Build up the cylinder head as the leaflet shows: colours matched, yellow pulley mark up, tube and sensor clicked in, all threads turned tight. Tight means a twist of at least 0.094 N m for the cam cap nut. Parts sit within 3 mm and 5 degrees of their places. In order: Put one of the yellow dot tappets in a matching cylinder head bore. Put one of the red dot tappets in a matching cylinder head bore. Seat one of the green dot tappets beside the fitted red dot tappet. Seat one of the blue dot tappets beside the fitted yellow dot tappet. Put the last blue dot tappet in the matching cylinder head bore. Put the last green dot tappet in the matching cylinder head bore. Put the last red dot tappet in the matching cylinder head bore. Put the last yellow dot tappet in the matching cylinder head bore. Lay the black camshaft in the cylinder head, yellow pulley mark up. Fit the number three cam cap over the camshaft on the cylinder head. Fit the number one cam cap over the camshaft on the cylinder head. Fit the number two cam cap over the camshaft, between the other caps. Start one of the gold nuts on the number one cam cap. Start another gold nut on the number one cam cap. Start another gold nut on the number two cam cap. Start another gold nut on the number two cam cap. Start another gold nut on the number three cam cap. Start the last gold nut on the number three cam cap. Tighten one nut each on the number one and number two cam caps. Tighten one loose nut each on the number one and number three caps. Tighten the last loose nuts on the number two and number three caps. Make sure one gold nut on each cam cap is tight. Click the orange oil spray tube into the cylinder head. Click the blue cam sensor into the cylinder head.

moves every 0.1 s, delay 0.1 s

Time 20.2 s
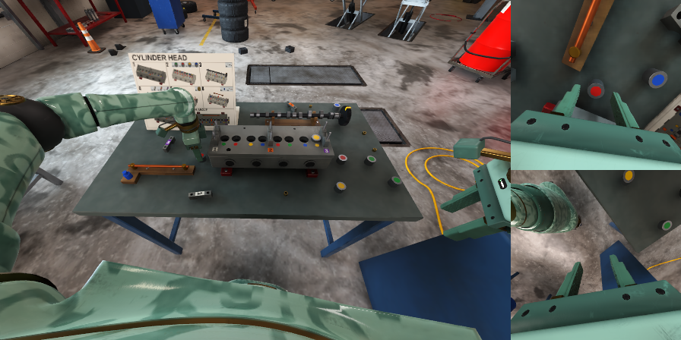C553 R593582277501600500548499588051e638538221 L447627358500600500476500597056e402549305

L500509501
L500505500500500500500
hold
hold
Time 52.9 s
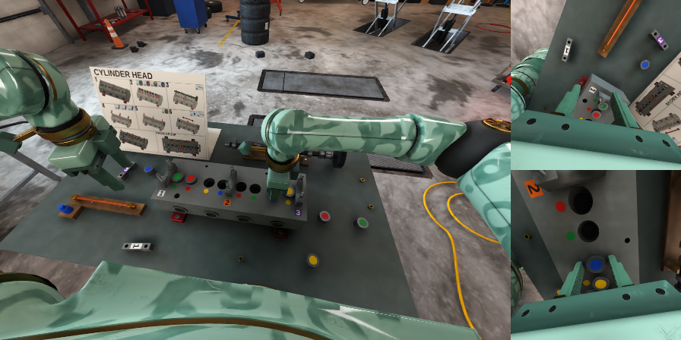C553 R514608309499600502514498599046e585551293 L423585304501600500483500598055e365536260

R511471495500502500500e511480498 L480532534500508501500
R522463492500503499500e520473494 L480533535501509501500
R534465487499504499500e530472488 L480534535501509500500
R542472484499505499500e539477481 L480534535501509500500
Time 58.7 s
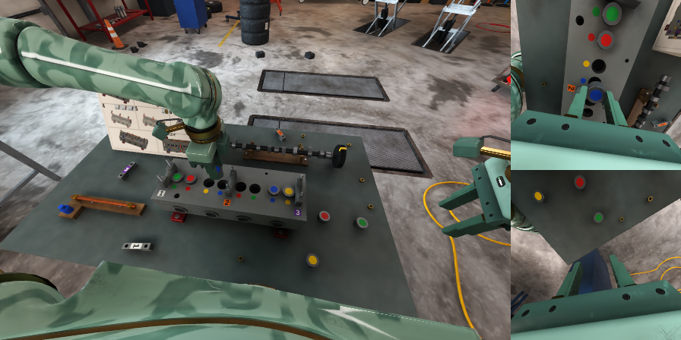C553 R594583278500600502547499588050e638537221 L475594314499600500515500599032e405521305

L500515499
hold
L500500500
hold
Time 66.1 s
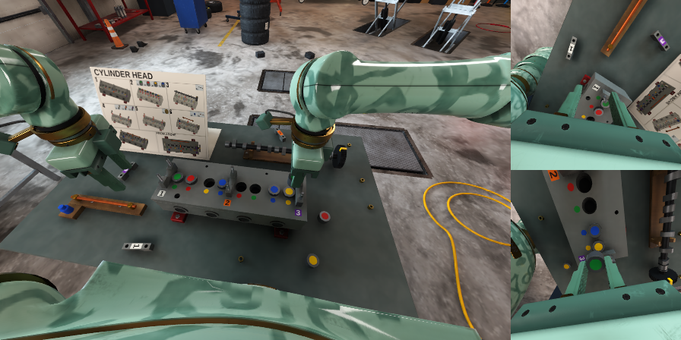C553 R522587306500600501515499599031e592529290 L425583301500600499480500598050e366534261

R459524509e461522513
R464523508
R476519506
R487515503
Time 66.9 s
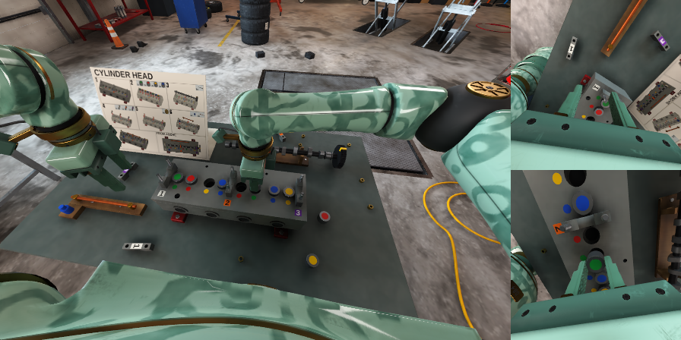C553 R500601311500600501515499599031e571540297 L425583301500600499480501598050e365534260

hold
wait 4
R500503500501499501500
R500508500
R500511500501500501500
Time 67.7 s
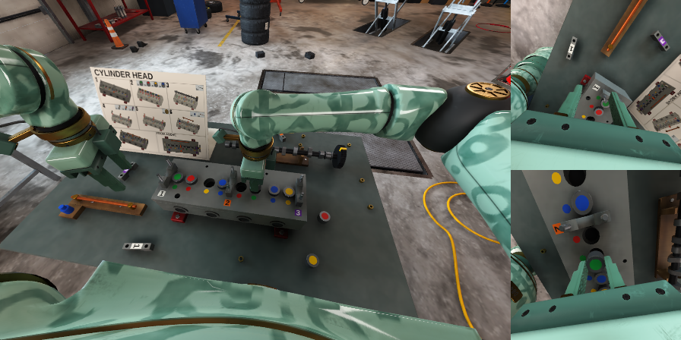C553 R501601311499600502514498599031e571540297 L425583301500600499480501598050e366534260

R500512500
R500511500
R500509500
R500505500
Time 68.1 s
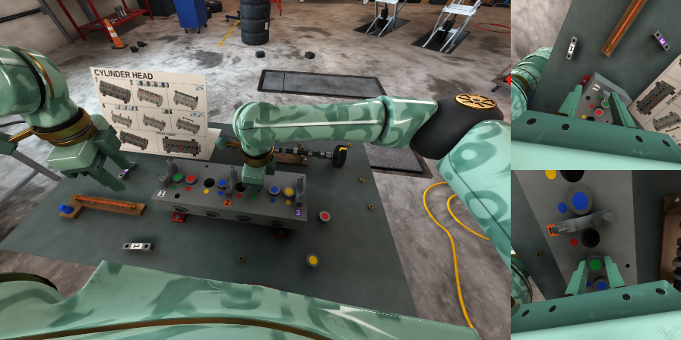C553 R500606311498600502514498599031e572544297 L425583301500600499480501598050e366534260

hold
hold
R500500499500500500515
hold
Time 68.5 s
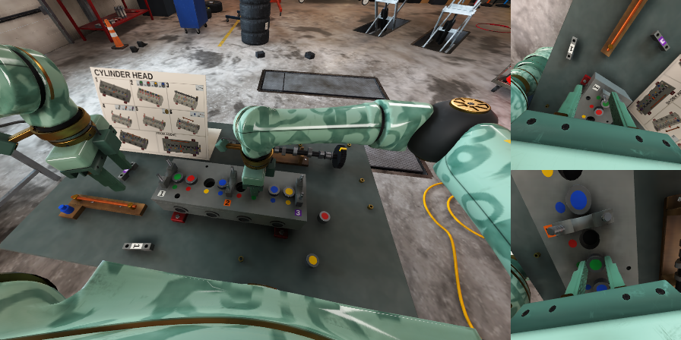C553 R500608311498600503514498599031e572545297 L425583301500600500480500598050e366534260

hold
hold
R500498500
R501492499
R505485498
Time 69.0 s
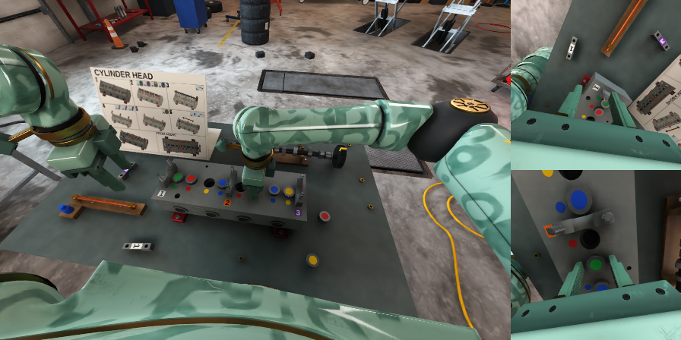C553 R500608311499600502514498599046e572545297 L425583301500600499480501598050e366534260

R517478496
R530474493
R539474491499500499500
R544477489
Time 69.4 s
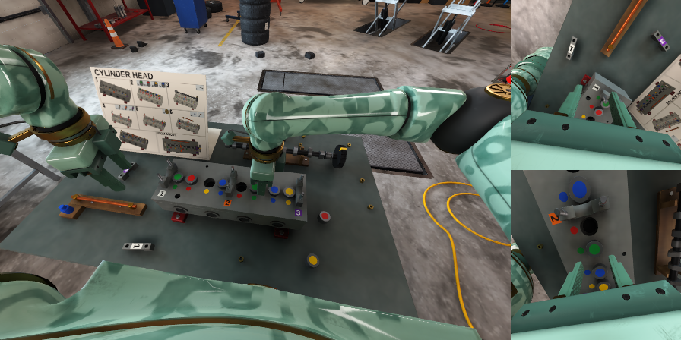C553 R507600309498600503514497599046e579539296 L425583301500600499480501598050e366534260

R546481489
R548486488499500499510e545493479
R548496488e543502477
R546509489
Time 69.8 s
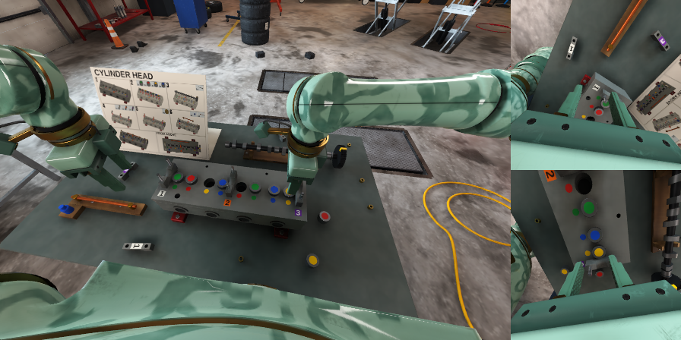C553 R526592305499600502514498599054e596533289 L425583301500600499480501598050e366534260

R539525491
R531538492
R526544493
R525544494
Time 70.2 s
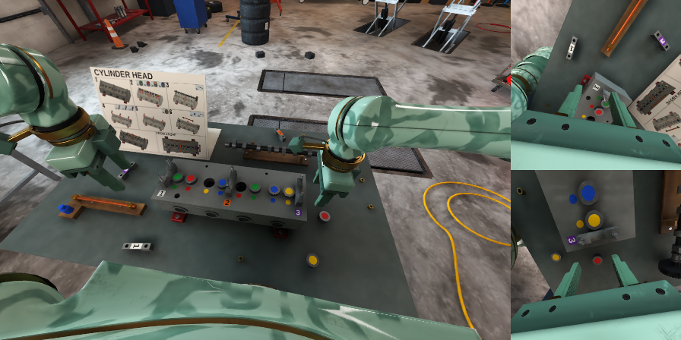C553 R542600301499600502514499599056e611540279 L425583301500600500480500598050e365534260

R523540495
R519535495
R514525496501500500500
R509516497
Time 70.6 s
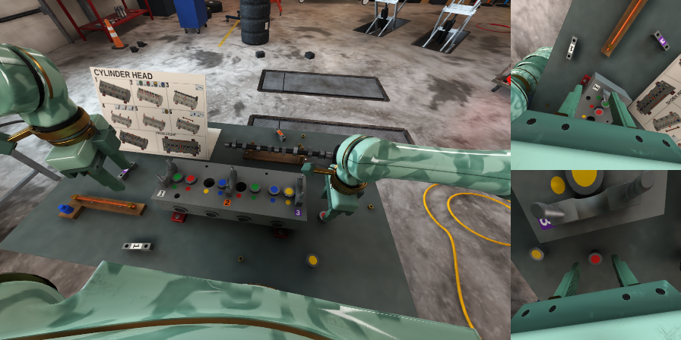C553 R551617299500600501514499599056e617551271 L425583301500600500480500598050e365534260

R504507499
hold
hold
R500499500
hold
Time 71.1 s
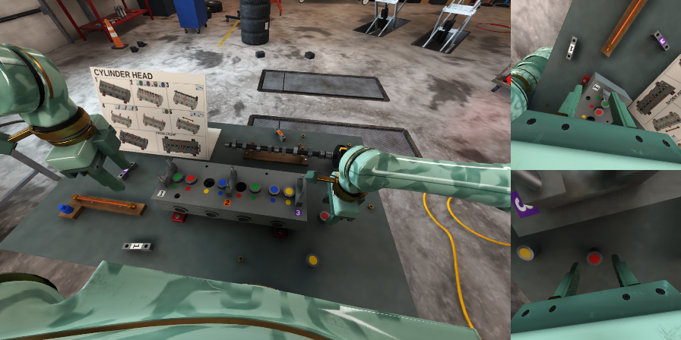C553 R554622298500600502514498599056e619554269 L425583301500600500480500598050e365534260

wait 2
R500507499
R500515499
R500517498
R500515498
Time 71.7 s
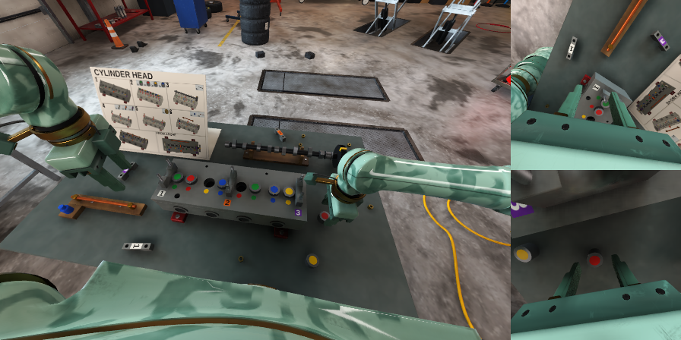C553 R554625298500600502514498599056e618556269 L425583301500600500480500598050e365534260

R500509499
hold
hold
R500499500500500500460
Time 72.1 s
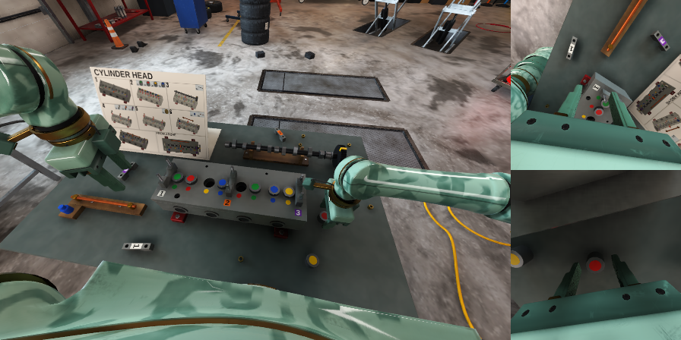C553 R554629298500600502514498599056e618558268 L425583301500600500480500598050e365534260

R500499500500500500460
R500499500500500500460
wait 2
R500500499500500500460
R500500499500500500468
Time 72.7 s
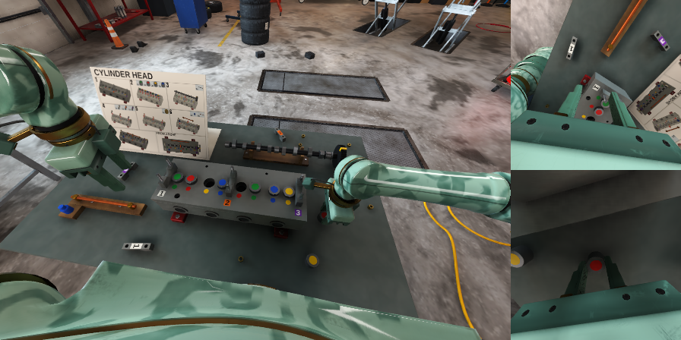C553 R554629298500600502514498599032e618558268 L425583301500600500480501598050e365534260

hold
R500499500
R499492500
R497483501
R492470501
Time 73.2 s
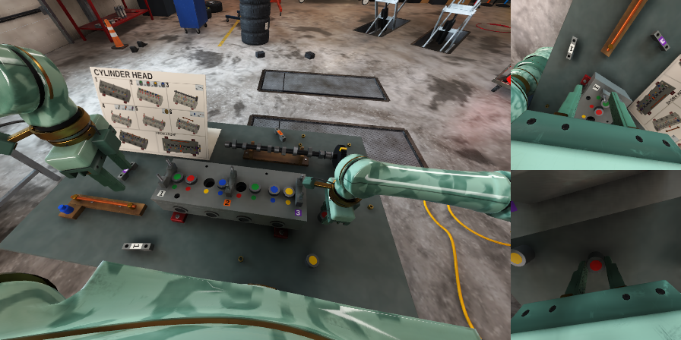C553 R553627298500600502514498599032e618558268 L425583301500600499480501598050e365534260

R486459502
R482452503
R482451504
R481451504
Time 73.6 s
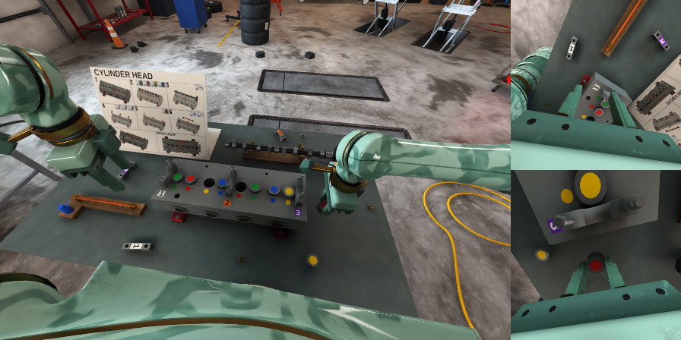C553 R548610299500600502514498599032e616548273 L425583301500600500480500598050e366534260

R479451504
R474456505
R467463507
R458475510e463482524
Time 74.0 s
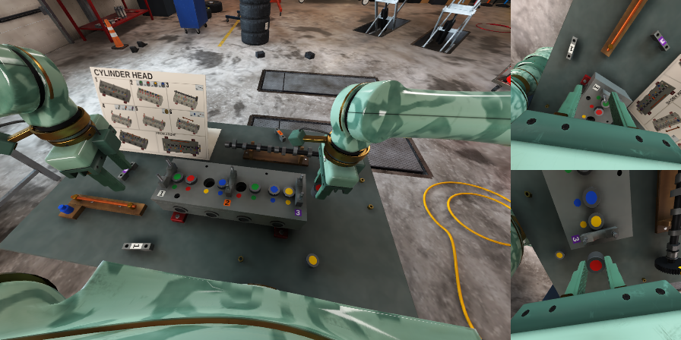C553 R539593301500600502514498599032e609534280 L425583301500600500480500598050e365534261

R452487511e455492526
R449495512
R449499512
R449500512
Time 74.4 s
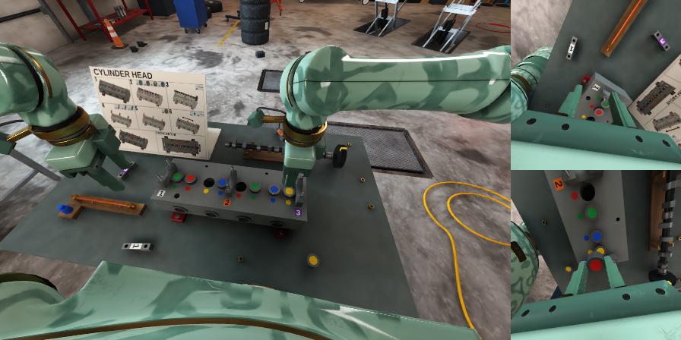C553 R518585306500600501514499599032e591528290 L425583301500600499480501598050e366534260

R448501511
R449506511
R454513511
R471526507
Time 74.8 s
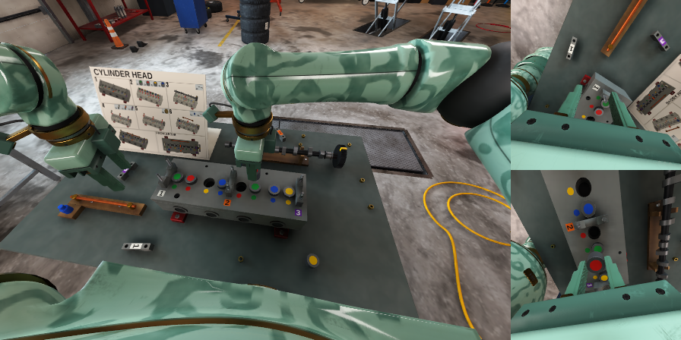C553 R497587310500600501514499599032e570528296 L425583301500600500480500598050e366534260

R487535504
R498531501
R501520500
R501509500
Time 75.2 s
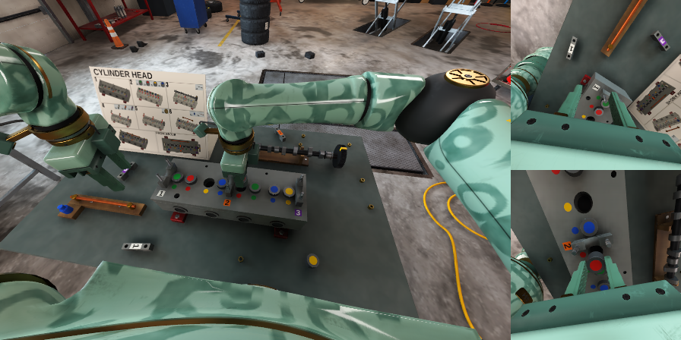C553 R491598312500600501514499599032e561536298 L425583301500600499480501598050e365534260

R500503500
hold
hold
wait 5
R498503500e497506500
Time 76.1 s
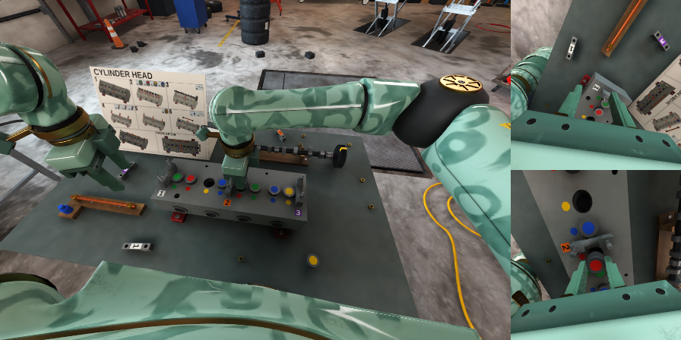C553 R491600312499600502514499599032e562538298 L425583301500600499480501598050e366534260

R495507500
R496511500
R499512500
R500511500
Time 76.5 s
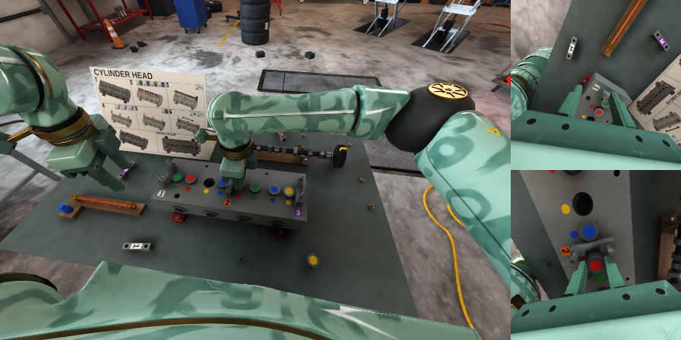C553 R490603312500600501514499599032e560541298 L425583301500600500480500598050e365534260

R500509500
R500506499
hold
hold
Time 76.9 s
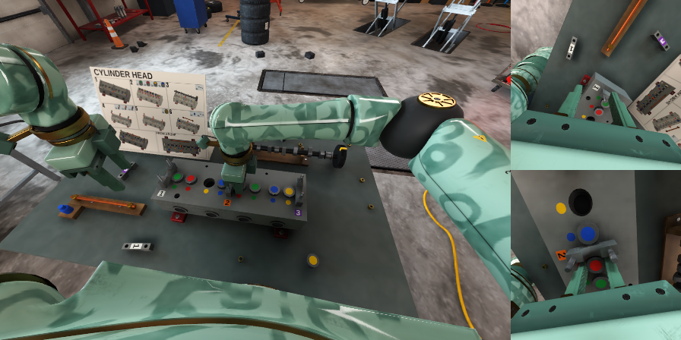C553 R490607312499600501514499599032e560544298 L425583301500600499480501598050e366534260

R501499500500500500514
hold
hold
hold
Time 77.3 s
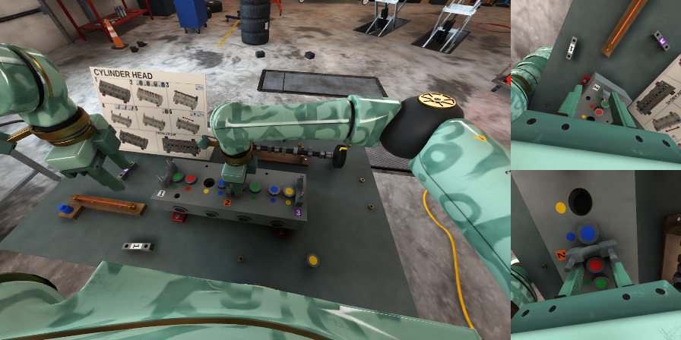C553 R490607312499600501514499599046e560544298 L425583301500600500480501598050e366534260

R500499500
R500491500
R500481499
R503466498
R509457496
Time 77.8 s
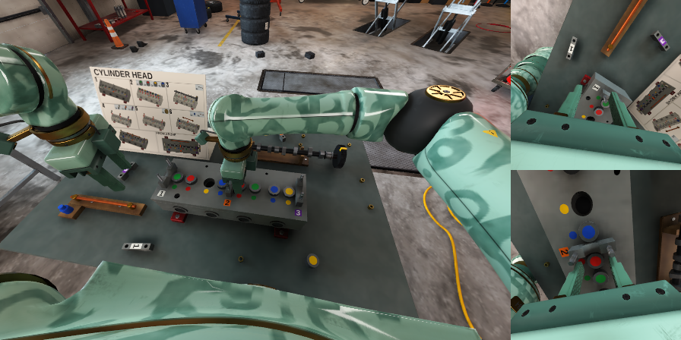C553 R490602312499600502514499599046e560541298 L425583301500600499480501598050e366534260

R525464491500503500500
R542478486500505500500
R552489483499505500500
R555494482499505499504e552495487
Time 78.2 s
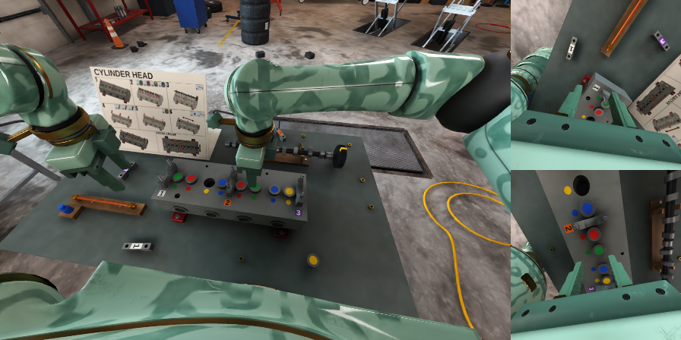C553 R500590309499600502517498598046e571530297 L425583301500600499480501598050e366534260

R554497482499505499500
R554497482499505499500
R555497481499506500500
R555497481499506500500
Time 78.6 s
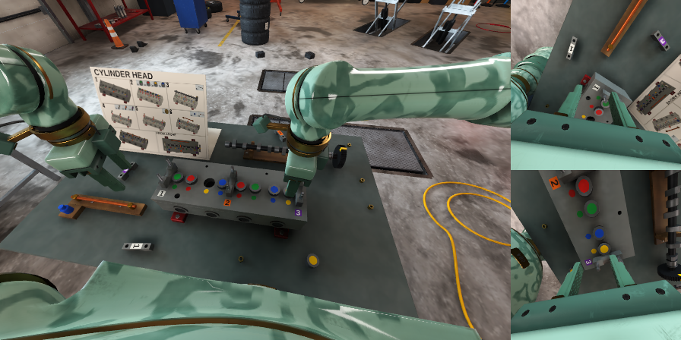C553 R524588301499600502525498597050e593528290 L425583301500600499480501598050e366534260

R555496481499505499500
R555496482499505499500
R555497482499505499500
R554497481499505499500
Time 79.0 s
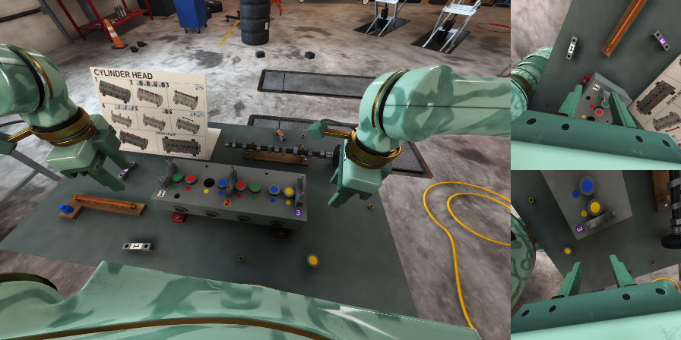C553 R547586294499600502533499594050e614527275 L425583301500600499480501598050e366534260

R555497481500505499500
R555497482500505500500
R555496482499506500500
R554496482499506499500
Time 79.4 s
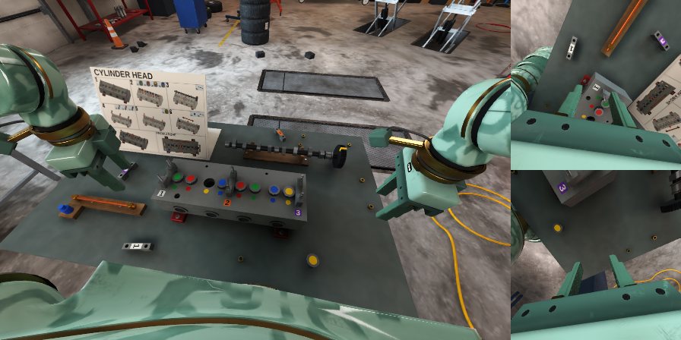C553 R569585286499600502539499592050e631530251 L425583301500600499480501598050e365534260

R551497483499505499500
R546498484500504499500
R534498488500503499500
R522499493 L501500500500500500506
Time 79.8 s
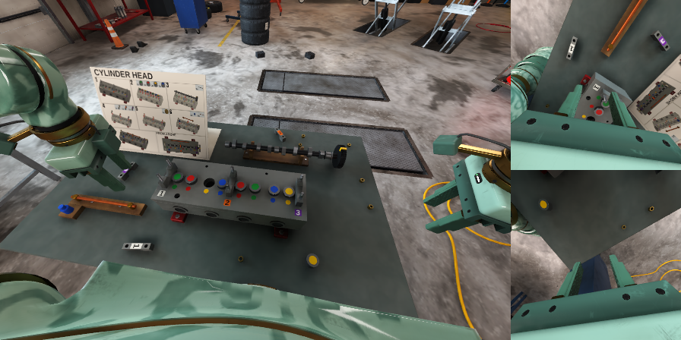C553 R589583279499600502546498589050e637535227 L425583301500600500480501598050e365534260

R511499497499501500500 L507502498
R504500499 L517505495500501500500
L532508490500503500500
L541510489500504500500e519475536
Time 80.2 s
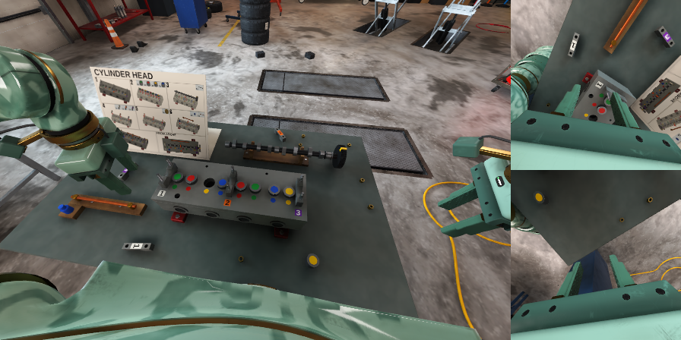C553 R593583278499600501547499588050e638536221 L430585300500600500481500598056e367533263

L529507493500503500500
L512503497
hold
hold
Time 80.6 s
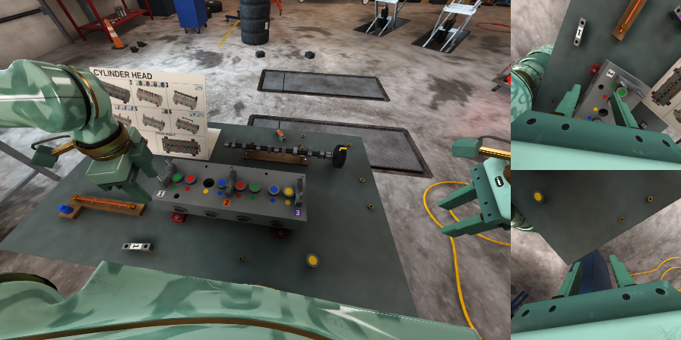C553 R593583278499600501547499588050e638536221 L440587297499600499485501599056e372526273

hold
hold
hold
hold
L507499501500501500500
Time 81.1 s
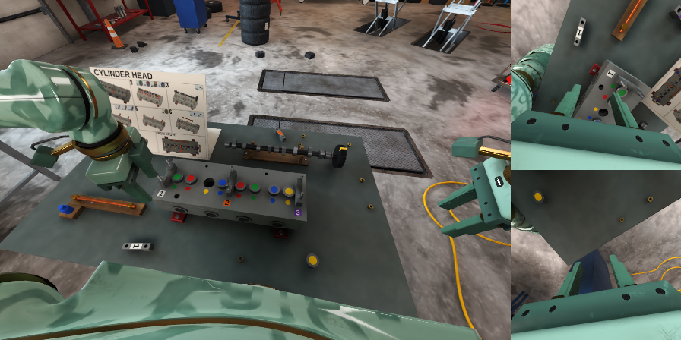C553 R593583278499600501547499588050e638536221 L440587297500600499485501599056e372526273

L517499503500502500500
L531500507500504500500
L543500510500506500500
L550500509500508500500
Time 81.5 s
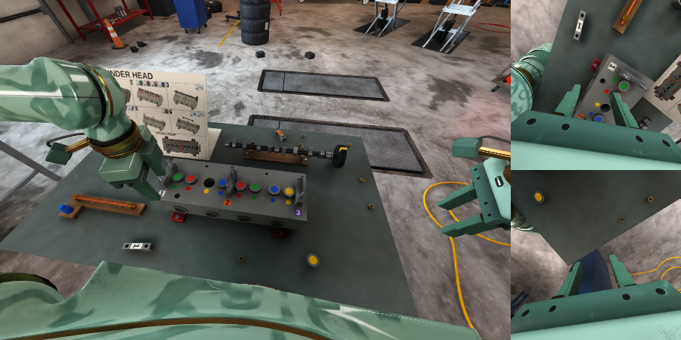C553 R594583278499600501547499588050e638536221 L446587299500600499487501599056e377522281

L553500506500509499500
L553500500500511499500
L554500494501515499500
L553500488501517499500
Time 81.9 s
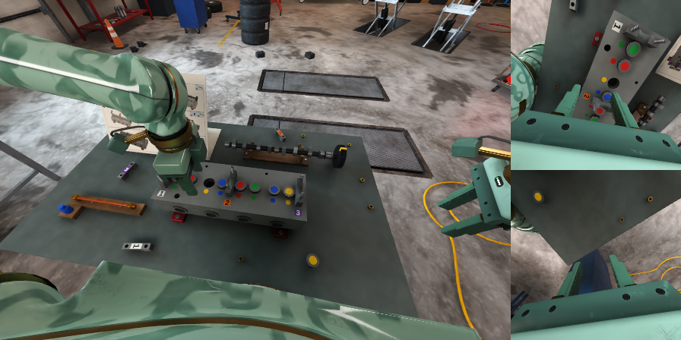C553 R593583278499600501547499588050e638536221 L465587302499600499498501600056e398514299

L552501484500518499500
L551501482500518499500
L551502482500517499500
L550503479500515499500
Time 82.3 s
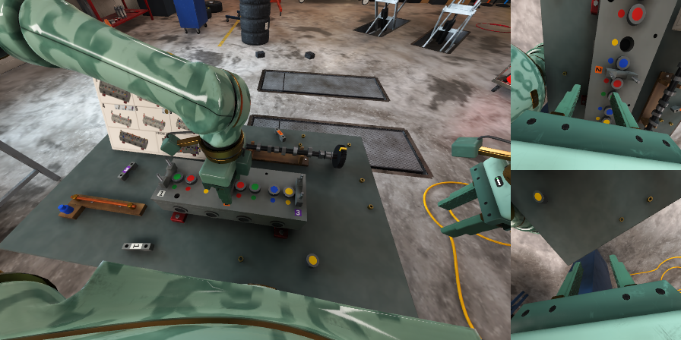C553 R593583278499600501547499588050e638536221 L489588296499600500525501597056e421512309

L548505476500510499500
L546507472500506499500
L544509469
L543510468
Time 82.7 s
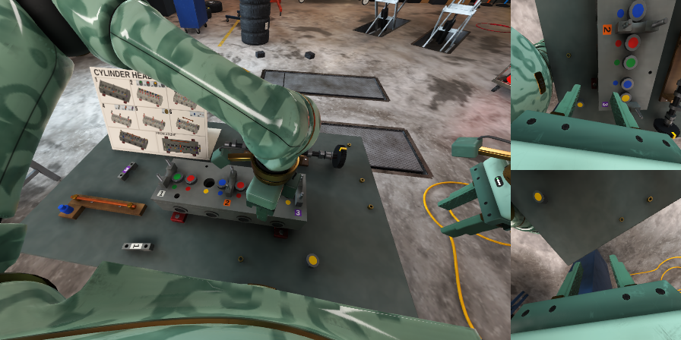C553 R593583278499600501547499588050e638536221 L509590286499600500540501592056e445513311

L542511468
L540518470
L535526474
L527537481
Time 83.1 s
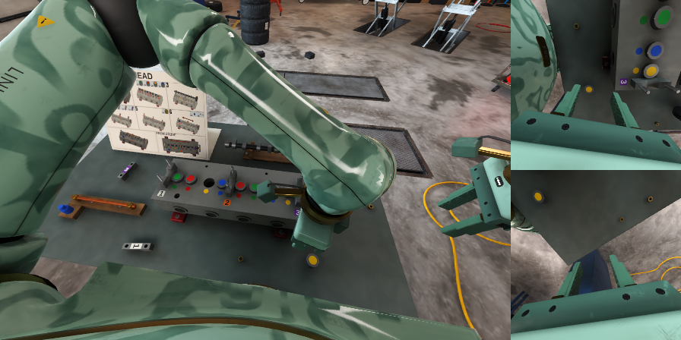C553 R593583278499600501547499588050e638536221 L526596273499600500540501591056e468515307

L520545487
L513546492
L509542495e513538498
L506531497e506534500
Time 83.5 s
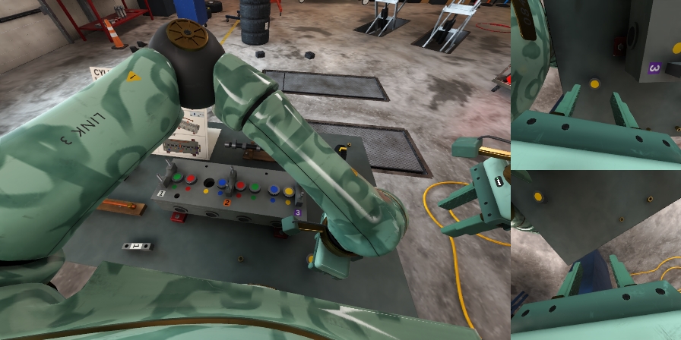C553 R593583278499600501547499588050e638536221 L536613267499600499540501591056e481527303

L503519499e501524501
L501509499e500512500
hold
L500500500
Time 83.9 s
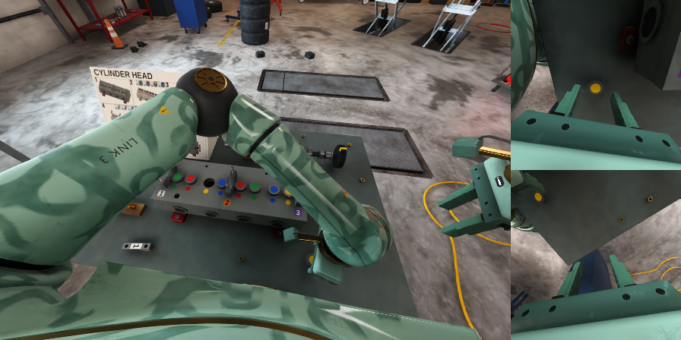C553 R593583278499600501547499588050e638536221 L537622266500600499540501591056e483538303

hold
hold
hold
hold
